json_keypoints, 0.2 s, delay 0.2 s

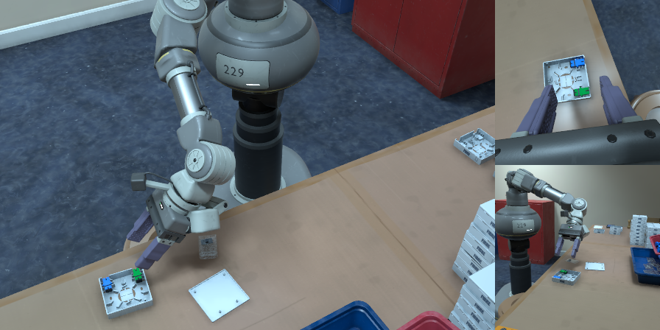R 760 -7 88, 42 -52 -75, -78 -62 -1, 59. Camera 1324 386 926, -69 -22 -69, -30 95 -1
{"arm": {"points": [710.0, 54.7, 178.1, 791.0, 17.5, 88.6, 729.4, -31.7, 88.1]}}

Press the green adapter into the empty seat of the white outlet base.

{"arm": {"points": [684.9, 87.3, 221.4, 765.3, 50.0, 131.4, 703.8, 0.8, 131.4]}}
